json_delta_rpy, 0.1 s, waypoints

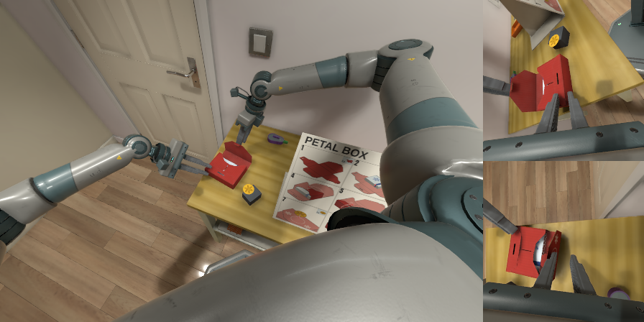R 581 -214 75, 3 28 -96, 57 -79 -21, 31. L 525 -43 46, -15 -69 -71, -50 67 -54, 21. Base. Head -22 55. Camera 121 -27 661, 52 -22 -83, -38 -93 0

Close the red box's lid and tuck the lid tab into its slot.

{"right": {"position": {"x": -11.5, "y": 13.7, "z": -1.7}, "rotation": {"roll": 8.1, "pitch": -0.6, "yaw": -1.4}, "grip": 0.41}, "left": {"position": {"x": -0.6, "y": -0.3, "z": -5.8}, "rotation": {"roll": 1.1, "pitch": 0.5, "yaw": 0.1}, "grip": 0.15}, "base": {"forward": -0.1, "left": 0.0, "turn_left": 0.0}, "head": {"pan": 0.1, "tilt": -0.2}}
